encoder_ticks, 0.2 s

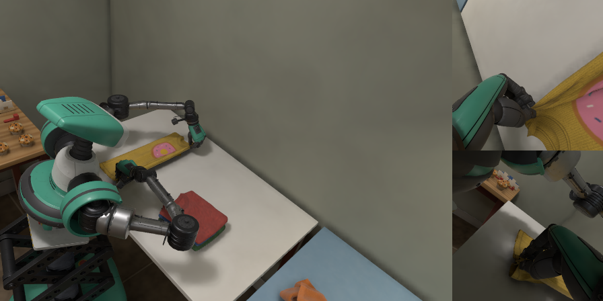R joints 99 37 -97 133 97 -26 -20, 264 119 47, -11 39 -91, -24 88 40, 0, tips 14 36 125, 21 50 126, 3 53 127, -13 48 122, -28 49 109. L joints 104 37 -83 62 95 -77 -51, 672 231 47, 4 34 -94, -31 90 32, 0, tips 16 -38 125, 22 -54 126, 5 -50 127, -13 -47 122, -28 -49 109. Torso joints 141. Base. Camera -71 -1031 1197, 48 63 -61, 86 -48 18
3176,2466,943,3559,3147,1752,1824,0,14,36,125,21,50,126,3,53,127,-13,48,122,-28,49,109,3229,2466,1100,2751,3129,1177,1467,0,16,-38,125,22,-54,126,5,-50,127,-13,-47,122,-28,-49,109,141,0,0,2048

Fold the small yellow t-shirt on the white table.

3141,2499,944,3561,3174,1754,1755,0,21,81,100,18,24,112,5,38,119,-13,47,122,-28,49,109,3223,2443,1093,2739,3115,1183,1477,0,21,-82,100,19,-30,114,5,-35,118,-13,-48,122,-28,-50,109,141,0,0,2048
